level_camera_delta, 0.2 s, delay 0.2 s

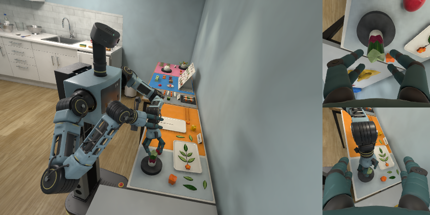R 7 470 642, 50 59 63, 86 -34 -38, 112, tips 19 -66 131, 19 66 131, -19 66 131, -19 -66 131. L 62 696 688, 16 92 -36, 91 0 41, 54, tips 19 36 131, 19 -34 131, -19 -34 131, -19 34 131. Base. Camera 827, 8 51 86, 99 -15 0

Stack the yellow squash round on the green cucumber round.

R500500500500500500500 L546437556499485498512t500506500i500493500m500493500r500507500 B500500500
